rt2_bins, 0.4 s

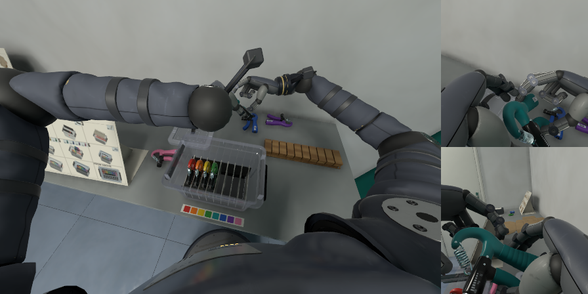R 506 -174 307, -29 77 -56, 70 57 42, 50, tips 15 13 124, 23 78 125, 7 79 125, -10 43 56, -22 42 51. L 469 -143 341, 29 -61 -74, -94 -33 -10, 76, tips 15 -1 124, 24 -92 126, 6 -92 126, -10 -40 66, -21 -39 60. Base. Camera 122 -18 621, 57 -14 -81, -24 -97 0

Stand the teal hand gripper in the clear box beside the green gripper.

0 128 128 128 128 128 128 161 128 128 128 128 128 128 128 128 128 128 128 128 128 128 128 128 128 128 128 128 128 147 128 117 128 128 141 128 128 141 128 128 128 128 128 128 128 128 128 128
